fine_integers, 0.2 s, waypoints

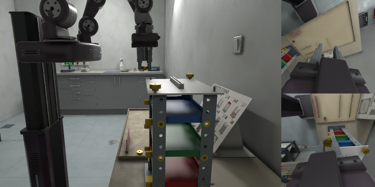R 376 -191 400, 0 1 -100, 99 12 1, 26. L 386 302 420, 0 0 -100, 57 82 0, 39. Base. Camera 368 -927 444, -1 98 -20, 100 1 -1
37618,-19150,40041,-20818,-23512,-137,2582,38643,30161,41955,-9443,-29937,-18,3900,0,0,0

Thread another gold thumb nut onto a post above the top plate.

37164,-22453,39898,-15654,-27313,-75,0,38612,30115,41976,-9456,-29972,-29,3900,3,-94,-1
